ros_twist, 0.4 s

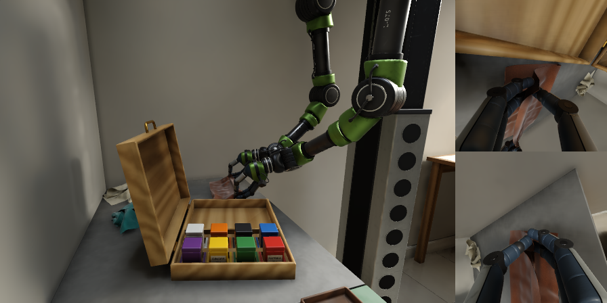R 417 -258 39, 59 -35 -73, -79 -5 -61, 0, tips 0 -6 146, 12 3 148, -12 3 147. L 417 -25 39, 58 -16 -80, 81 13 56, 0, tips 0 4 145, 12 -4 147, -12 -4 148. Base. Camera 530 827 399, -8 -97 -22, -100 9 0

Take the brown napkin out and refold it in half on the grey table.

right_twist: {linear: {x: -0.006, y: 0.002, z: -0.007}, angular: {x: -0.02, y: -0.02, z: 0.01}}
right_gripper: {position: 0.000}
right_thumb: {thumb_x: 0.000, thumb_y: 0.000, thumb_z: 0.000}
right_index: {index_x: 0.000, index_y: 0.000, index_z: 0.000}
right_middle: {middle_x: 0.000, middle_y: 0.000, middle_z: 0.000}
left_twist: {linear: {x: -0.005, y: 0.001, z: -0.007}, angular: {x: 0.01, y: -0.02, z: 0.01}}
left_gripper: {position: 0.000}
left_thumb: {thumb_x: 0.000, thumb_y: 0.000, thumb_z: 0.000}
left_index: {index_x: 0.000, index_y: 0.000, index_z: 0.000}
left_middle: {middle_x: 0.000, middle_y: 0.000, middle_z: 0.000}
cmd_vel: {linear: {x: 0.000, y: 0.000}, angular: {z: 0.000}}
